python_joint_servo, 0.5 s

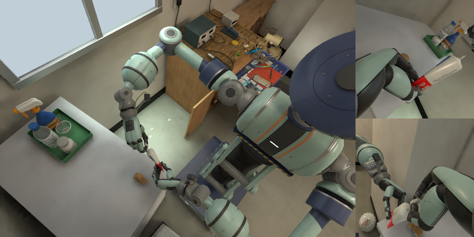R joints 47 97 -51 112 148 -51 -46, 416 -341 1063, -5 49 -87, 69 65 32, 2, tips 18 34 107, 19 56 108, 7 45 63, -10 43 56. L joints 67 8 -92 98 38 -29 116, 411 -273 951, -41 -81 -41, -91 36 20, 7, tips 15 -35 125, 21 -57 126, 4 -56 125, -13 -52 122. Torso joints 410. Camera 557 -120 1785, -39 -27 -88, -68 72 8
right.servo_j([0.821, 1.694, -0.889, 1.958, 2.586, -0.888, -0.803])
right.gripper.move(0.002)
right.move_thumb(0.018, 0.034, 0.107)
right.move_index(0.019, 0.056, 0.108)
right.move_middle(0.007, 0.045, 0.063)
right.move_ring(-0.010, 0.043, 0.056)
left.servo_j([1.172, 0.136, -1.599, 1.708, 0.664, -0.506, 2.032])
left.gripper.move(0.007)
left.move_thumb(0.015, -0.035, 0.125)
left.move_index(0.021, -0.057, 0.126)
left.move_middle(0.004, -0.056, 0.125)
left.move_ring(-0.013, -0.052, 0.122)
torso.move(0.410)

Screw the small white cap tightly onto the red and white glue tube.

right.servo_j([0.813, 1.697, -0.904, 1.952, 2.605, -0.873, -0.830])
right.gripper.move(0.000)
right.move_thumb(0.018, 0.038, 0.104)
right.move_index(0.020, 0.050, 0.105)
right.move_ring(-0.010, 0.042, 0.057)
left.gripper.move(0.000)
left.move_thumb(0.017, -0.053, 0.119)
left.move_index(0.020, -0.043, 0.120)
left.move_middle(0.004, -0.055, 0.125)
left.move_ring(-0.012, -0.049, 0.120)
